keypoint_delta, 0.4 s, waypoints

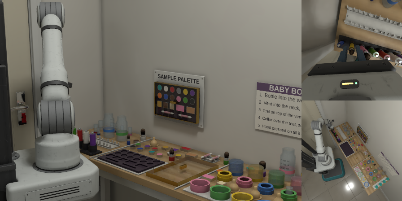R -401 514 1956, 8 98 19, 92 0 -40, 28. Base. Camera 613, 0 21 98, 100 0 0

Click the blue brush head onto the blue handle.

R506452499500500499500500500
